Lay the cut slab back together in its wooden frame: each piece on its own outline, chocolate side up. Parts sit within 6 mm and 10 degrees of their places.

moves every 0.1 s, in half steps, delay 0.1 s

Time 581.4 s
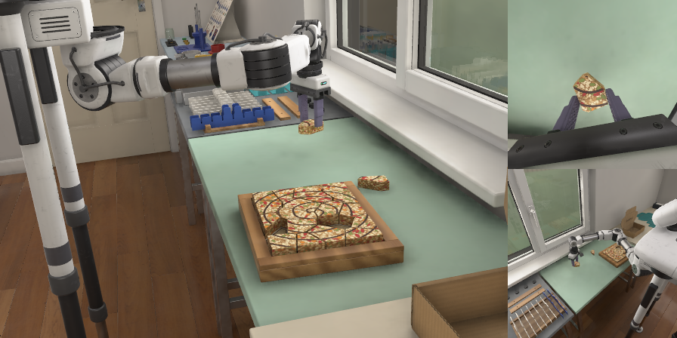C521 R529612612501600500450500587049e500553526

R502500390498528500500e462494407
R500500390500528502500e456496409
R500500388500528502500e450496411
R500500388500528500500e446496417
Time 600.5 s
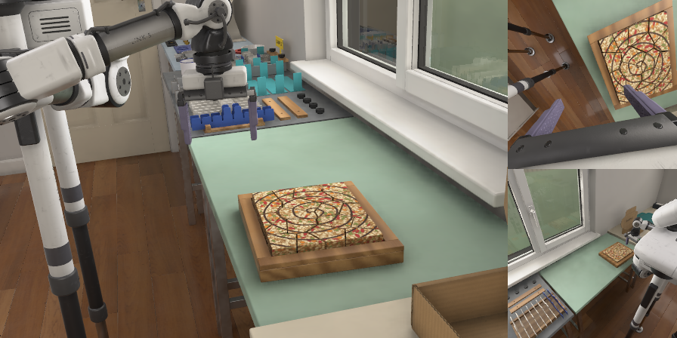C521 R478582506500600500600500498110e399543466

done
